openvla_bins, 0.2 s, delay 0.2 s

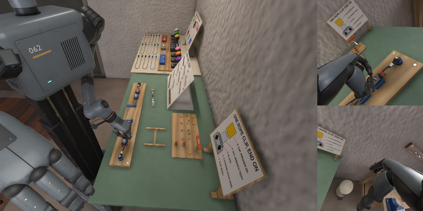R -168 118 255, -2 73 68, 88 33 -34, 96, tips 17 -13 122, 29 106 123, 6 107 125, -18 107 121. L -190 179 870, -1 73 68, -97 -16 16, 0, tips 17 -34 107, 25 -54 109, 6 -44 69, -13 -41 61. Base. Camera 794, 2 -73 -68

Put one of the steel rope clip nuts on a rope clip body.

128 128 128 128 128 128 255 128 128 128 128 128 128 128 128 128 128 128 128 128 129 129 128 128 128 1 128 128 128 128 128 128 128 128 128 128 128 128 128 128 128
